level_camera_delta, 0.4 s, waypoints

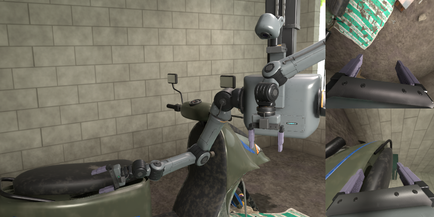R -330 558 1359, -96 26 -3, -26 -96 -13, 94. L 380 335 1104, 0 100 0, 86 0 -50, 94. Base. Camera 1413, -1 16 99, 100 4 0

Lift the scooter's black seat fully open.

R465515534477547504500 L500500500 B500500500
